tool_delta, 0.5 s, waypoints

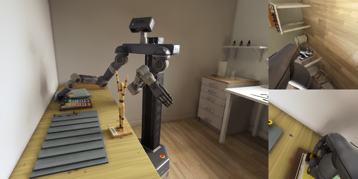R -577 482 1249, 0 100 0, -98 0 -20, 2, tips 17 35 106, 19 61 108, 6 44 68, -10 40 60, -21 39 55. L 205 348 994, 69 65 31, -14 -29 95, 96, tips 15 12 123, 21 -106 124, 4 -106 125, -13 -107 122, -28 -104 102. Base. Camera 533, 0 27 96, 100 -1 0

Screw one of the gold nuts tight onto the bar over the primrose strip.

R502500500499500597498t501501499i500498499m500500498r500500499l500500500 L499500500500500500500 B501501500
